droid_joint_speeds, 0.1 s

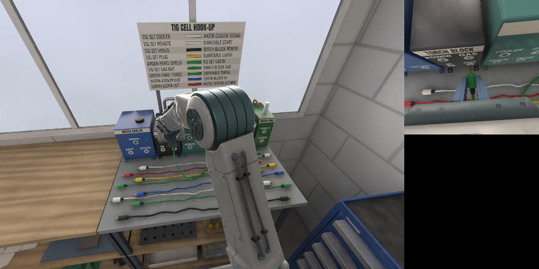R joints -16 26 3 100 -25 28 41, 648 156 130, 49 -2 -87, -4 -100 0, 17. Torso joints 477. Base. Head -11 37. Camera 9 134 654, 79 -15 -60, -18 -98 0

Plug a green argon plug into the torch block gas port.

[-0.10, 0.03, -0.11, 0.00, -0.12, -0.12, 0.13, 1.00, 0.000, 0.000, 0.000, 0.00, 0.00, 0.00]
